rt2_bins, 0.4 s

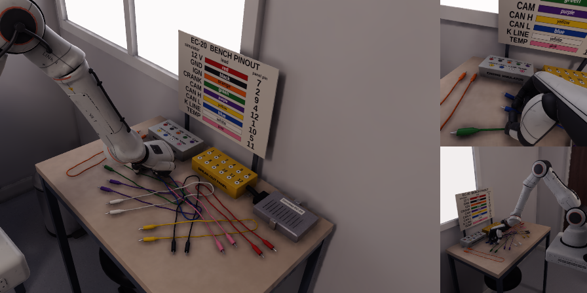R 660 83 -2, 9 44 -89, 98 -19 0, 0, tips 25 52 154, 26 79 156, 9 62 103, -14 57 91, -30 56 82. Base. Camera 54 -709 778, 64 52 -57, 66 -75 6

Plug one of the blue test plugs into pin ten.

0 128 128 133 127 127 129 255 128 128 128 128 128 128 128 128 128 128 128 128 128 128 128 128 128 128
